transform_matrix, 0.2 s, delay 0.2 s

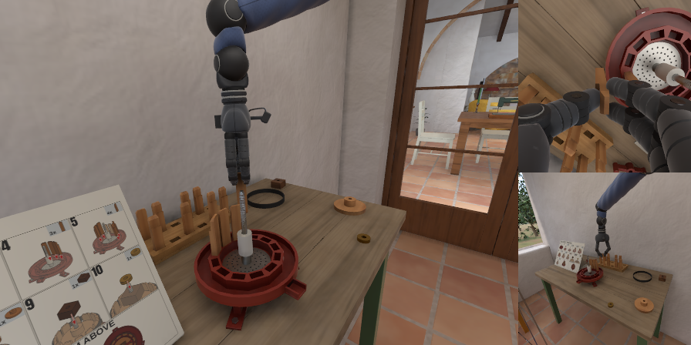R 660 -413 218, -2 5 -100, -34 94 5, 3, tips 0 -14 176, 15 11 178, -15 12 178. Base. Camera 427 132 418, 30 -90 -31, -95 -30 -5
matrix: -0.939 -0.344 -0.021 0.660 -0.344 0.938 0.047 -0.413 0.003 0.051 -0.999 0.218; gripper: 0.003; thumb: 0.000 -0.014 0.176; index: 0.015 0.011 0.178; middle: -0.015 0.012 0.178
base: 0.000 0.000 0.000

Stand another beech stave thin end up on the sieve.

matrix: -0.990 -0.138 -0.013 0.619 -0.139 0.988 0.061 -0.365 0.004 0.062 -0.998 0.200; gripper: 0.000; thumb: 0.000 -0.001 0.170; index: 0.015 0.001 0.174; middle: -0.015 0.001 0.174
